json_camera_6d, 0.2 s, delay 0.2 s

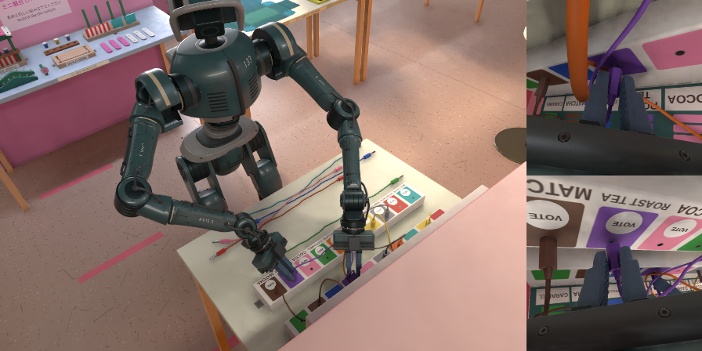R 80 283 1224, 64 71 31, 42 -65 64, 13. L 256 277 1205, 3 100 8, 99 -1 -16, 13. Base. Camera 1119, -9 -72 -68
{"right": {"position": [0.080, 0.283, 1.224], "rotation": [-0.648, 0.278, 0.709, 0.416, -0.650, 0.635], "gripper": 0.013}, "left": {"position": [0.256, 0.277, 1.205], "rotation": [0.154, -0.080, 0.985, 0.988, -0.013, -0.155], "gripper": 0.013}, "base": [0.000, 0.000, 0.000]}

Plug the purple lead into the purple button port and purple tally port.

{"right": {"position": [0.075, 0.302, 1.243], "rotation": [-0.680, 0.233, 0.695, 0.425, -0.648, 0.632], "gripper": 0.000}, "left": {"position": [0.261, 0.295, 1.232], "rotation": [0.146, -0.141, 0.979, 0.988, -0.023, -0.150], "gripper": 0.000}, "base": [0.000, 0.000, 0.000]}
